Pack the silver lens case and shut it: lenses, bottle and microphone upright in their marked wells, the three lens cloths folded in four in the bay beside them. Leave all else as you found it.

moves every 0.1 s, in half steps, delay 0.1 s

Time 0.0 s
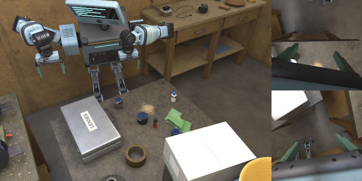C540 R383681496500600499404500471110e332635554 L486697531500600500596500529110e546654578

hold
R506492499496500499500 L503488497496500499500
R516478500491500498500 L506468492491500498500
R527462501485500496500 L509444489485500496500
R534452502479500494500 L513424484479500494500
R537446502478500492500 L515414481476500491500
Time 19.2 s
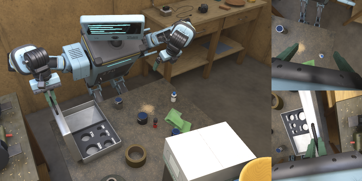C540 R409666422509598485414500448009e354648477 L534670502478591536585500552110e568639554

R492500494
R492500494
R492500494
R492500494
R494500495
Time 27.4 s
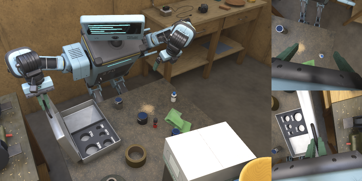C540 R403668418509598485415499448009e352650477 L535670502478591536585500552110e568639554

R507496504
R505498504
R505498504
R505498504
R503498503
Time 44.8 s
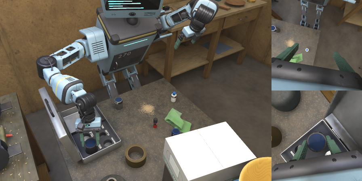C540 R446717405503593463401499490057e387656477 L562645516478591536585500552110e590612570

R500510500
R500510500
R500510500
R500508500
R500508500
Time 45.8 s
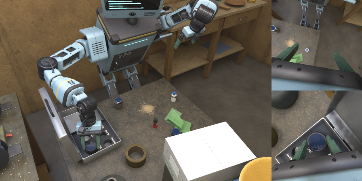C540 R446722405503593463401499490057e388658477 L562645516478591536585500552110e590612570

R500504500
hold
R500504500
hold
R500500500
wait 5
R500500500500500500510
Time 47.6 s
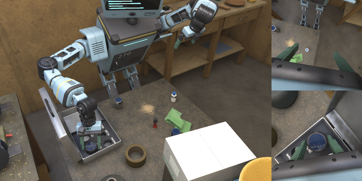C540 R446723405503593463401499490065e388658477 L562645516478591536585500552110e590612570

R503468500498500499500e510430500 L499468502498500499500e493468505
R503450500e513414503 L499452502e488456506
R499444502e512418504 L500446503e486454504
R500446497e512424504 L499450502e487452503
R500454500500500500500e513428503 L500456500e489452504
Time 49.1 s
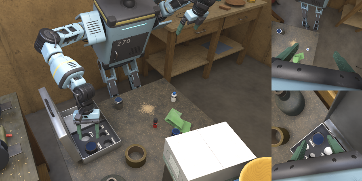C540 R446703405504593463401500490065e396621478 L562626516478591536585500552110e584591571

R514498537502494501500
R522498559503492500500
R526498576503490500500
R528496582504488501500
R530496584504488501500
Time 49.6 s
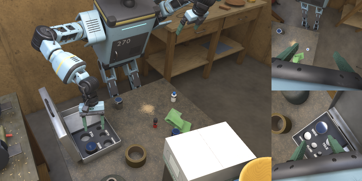C540 R451703420506594465401500483068e392619480 L562626516478591536585500552110e584591571

R531498582504490501500
R530498584506490499500
R530498584506488499500
R528498582504488501500
R528500582504488501500
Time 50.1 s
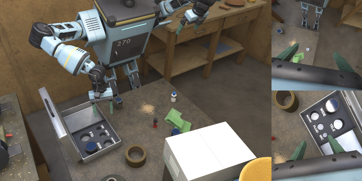C540 R459702443509595470404500472068e389616483 L562626516478591536585500552110e584591571

R528504582504490501500e508498496
R528508582504492501500
R525514583504492501500
R525516583504492501500
R525514583503492500500
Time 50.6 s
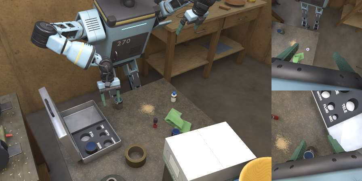C540 R467704466510596473407500464068e393614481 L562626516478591536585500552110e584591571

R525514583503492500500
R524514579502492501500
R517524555502494501500
R510534526
R504532508
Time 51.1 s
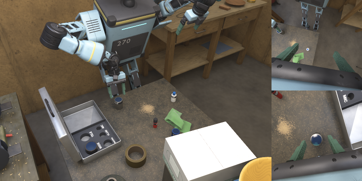C540 R473710484511596476409500458068e405613477 L562626516478591536585500552110e584591571

R499522502
R500512500
R500504500
hold
hold
R500510500
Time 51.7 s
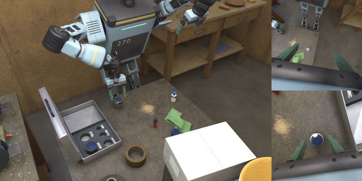C540 R473714485511596476409500458068e408616475 L562625516478591536585500552110e584591571

R500522500502500501500
R500532500
R503536500
R503528500
R500518500
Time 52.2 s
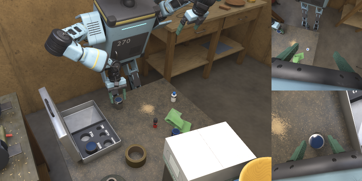C540 R473720485510597477409500458068e411620473 L562626516478591536585500552110e584591571

hold
hold
hold
R500500500500498500495
hold
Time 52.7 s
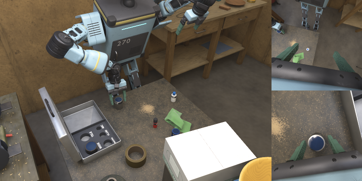C540 R473723485511597477409500458067e412622473 L562625516478591536585500552110e584590571

R500500500500500500495
hold
R500500500500500500495
hold
R500500500500500500495
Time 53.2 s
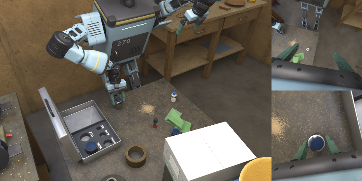C540 R473723485511597477409500458053e412622473 L562625516478591536585500552110e584591571

hold
R500500500500500500495
hold
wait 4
R500488500
R500474500
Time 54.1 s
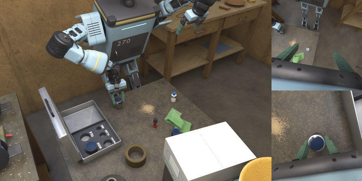C540 R473723485511597477409500458047e412622473 L562625516478591536585500552110e584591571

R502458501
R500450497501502498500
R491452480501504498500
R481458464500506500500e447482521
R470464448500510500500
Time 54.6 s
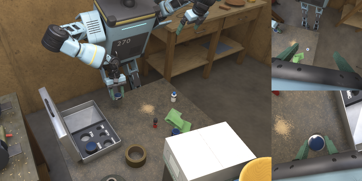C540 R472712483511597477409501459047e406615476 L562625516478591536585500552110e584591571

R465468435500512500500
R462472430499512502500
R460478429499512502500
R457488429500512500500
R456496428500512500500
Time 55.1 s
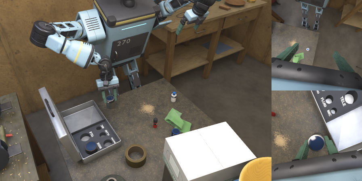C540 R463704466508597476405500468047e390614483 L562625516478591536585500552110e584591571

R456500428500512500500
R454500429499514502500
R454500429499514502500
R454500429499512502500
R454500429500512500500
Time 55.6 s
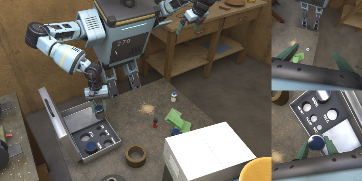C540 R450704446505597475402500480047e383618486 L562625516478591536585500552110e584591571

R456500431500512500500
R458506437499510502500
R463512447497506500500e498518496
R467516455
R471520463500502500500
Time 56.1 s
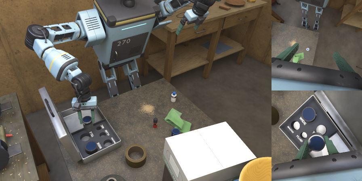C540 R439705429503597475401500489047e381621486 L562626516478591536585500552110e584591571

R484524479
R495526493
R500522500
R500514500
R500508500
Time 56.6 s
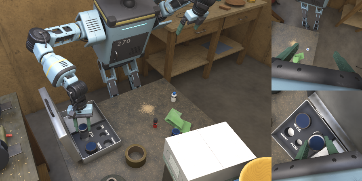C540 R435712423503597475400500490047e383623484 L562625516478591536585500552110e584591571

hold
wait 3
R500500500
R498502499
hold
R499502502
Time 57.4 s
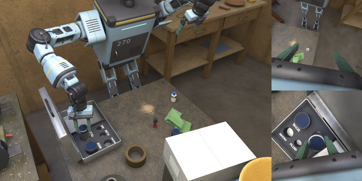C540 R435713423503597475400500490047e383624484 L562625516478591536585500552110e584591571

R499502502
R500504500
R500508500
R500510500
R500510500
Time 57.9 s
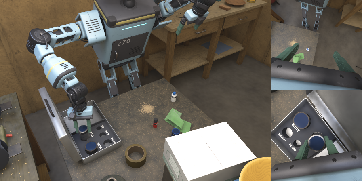C540 R434714423503597475400500490047e384624484 L562625516478591536585500552110e584591571

R500508500
R500508500
R500508500
R500510500
R500510500
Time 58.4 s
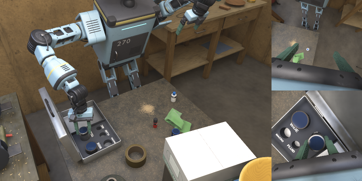C540 R434717423503597475400500490047e385625483 L562625516478591536585500552110e584591571

R500508500
R500508500
R500510500
R500508500
R500504500
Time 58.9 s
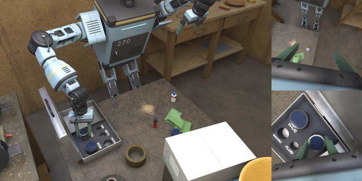C540 R434720423503597475400500490047e386626482 L562625516478591536585500552110e584591571

R500504500
R500504500
R500502500
R500504500
hold
R500500500
hold
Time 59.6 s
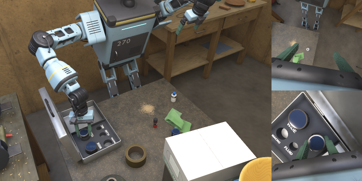C540 R434721423503597474400500490047e386626482 L562625516478591536585500552110e584591571

hold
hold
hold
hold
R500500500500500500510
hold
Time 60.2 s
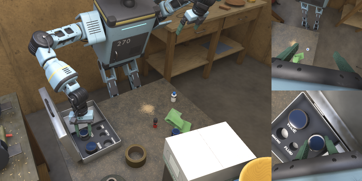C540 R434721423503597475400500490047e386626482 L562625516478591536585500552110e584591571

hold
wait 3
R500488500
R500474500
R502460501
R502454504
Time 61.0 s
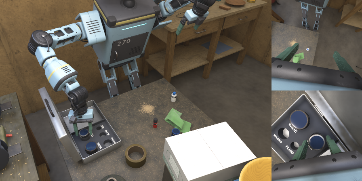C540 R434718423503597474400500490057e385625483 L562625516478591536585500552110e584591571

R510448513500496500500
R520446526500492500500
R529446537498488499500
R536446545498486499500
R538444549497484500500
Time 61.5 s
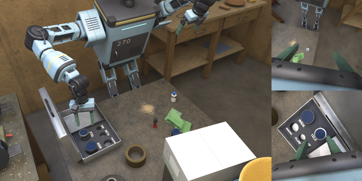C540 R438704428505596474401500484057e380621487 L562625516478591536585500552110e584591571

R538446552497484500500
R545452552500486500500
R551458552500486500500
R554462551498486499500
R555464553498488499500
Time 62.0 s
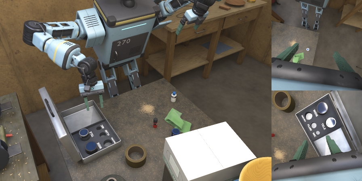C540 R450690443508596473404500471057e379616490 L562625516478591536585500552110e584591571

R555464553498488499500
R554464554498488499500e524472496
R554462554498488499500e527472496
R552464550500488500500
R541472538500490500500
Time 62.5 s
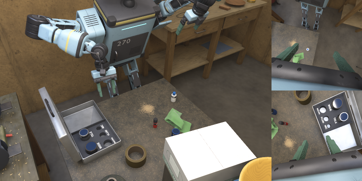C540 R465680458512595472408500460057e386607489 L562626516478591536585500552110e584591571

R530482527500492497500
R514490514
hold
R500500500
hold
